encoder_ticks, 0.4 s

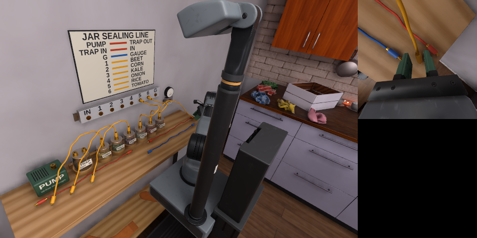R joints 65 66 55 40 69 46, 410 -493 49, 51 31 -80, 72 -66 20, 30. Torso joints 541. Base. Camera -214 551 757, 51 -68 -53, -76 -65 10
2792,2795,2677,2499,2837,2568,30,541,0,0,2048

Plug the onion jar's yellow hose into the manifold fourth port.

2782,2820,2665,2507,2827,2572,30,541,0,0,2048
